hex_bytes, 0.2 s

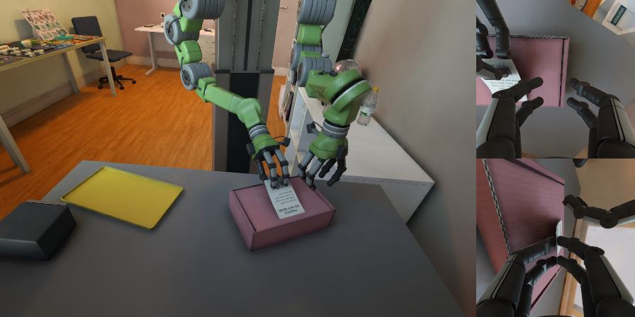R 137 431 507, 31 50 -81, 18 -87 -47, 0, tips 18 -3 146, 18 8 146, -18 8 146, -18 -4 145. L 248 413 508, 0 100 1, 93 0 37, 40, tips 19 28 147, 18 -28 147, -18 -28 146, -18 28 147. Base. Camera 541, 3 57 82, 100 -6 0

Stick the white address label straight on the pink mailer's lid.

8027DF7FE7DE7F17EEFFF80080080080080080080080080080080080074A61D872800800800AEA800800800800800800800800800800800800800800800
